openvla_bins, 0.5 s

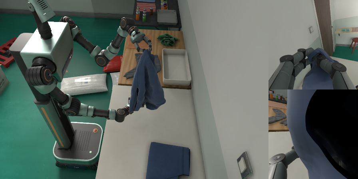R 47 84 1529, 60 -38 70, 79 17 -59, 27, tips 0 -23 146, 12 22 147, -12 22 147. L 75 -216 1145, 49 78 -40, -86 51 -7, 0, tips 0 4 146, 12 -7 147, -12 -6 147. Base. Camera 1336, 1 -67 -74

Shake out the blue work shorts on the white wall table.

128 128 128 128 128 128 20 128 134 128 128 122 128 128 122 128 128 128 128 128 128 128 0 128 128 128 128 128 128 128 128 128 128 128 128
